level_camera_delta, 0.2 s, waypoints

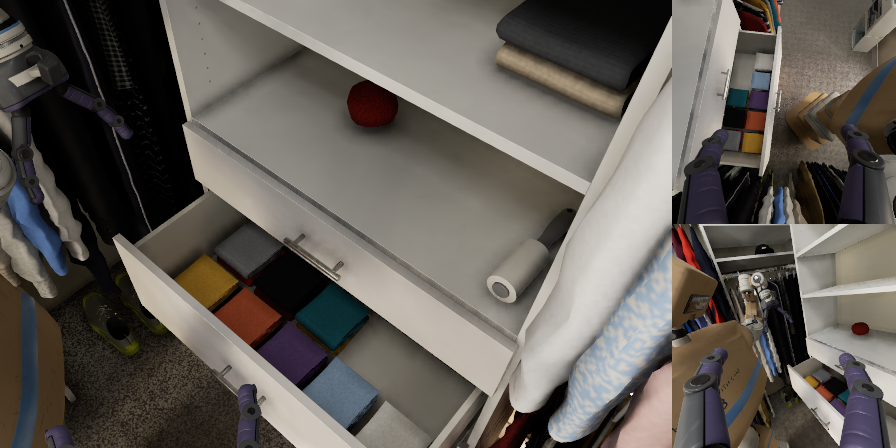R -137 471 188, -37 7 92, 90 25 35, 126, tips 0 -74 146, 0 74 147. L -329 552 569, 35 90 -26, -55 -3 -84, 126, tips 0 75 146, 0 -74 147. Camera 1848, 1 77 64, 100 -1 0

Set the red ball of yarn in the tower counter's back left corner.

R500545500500500500500 L500545500500500500500
